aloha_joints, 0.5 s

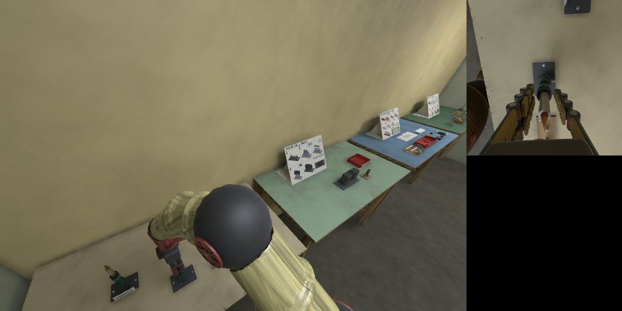R joints -40 10 31 100 0 39 -66, 421 333 144, 0 -1 -100, 96 29 0, 38. Torso joints 244. Base. Camera 62 176 933, 80 -18 -57, -22 -98 0
[-0.706, 0.171, 0.543, 1.743, -0.005, 0.685, -1.155, 0.29, 0.244, 0.000, 0.000, 0.000]

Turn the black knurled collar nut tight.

[-0.702, 0.170, 0.546, 1.741, 0.001, 0.686, -2.282, 0.29, 0.244, 0.000, 0.000, 0.000]
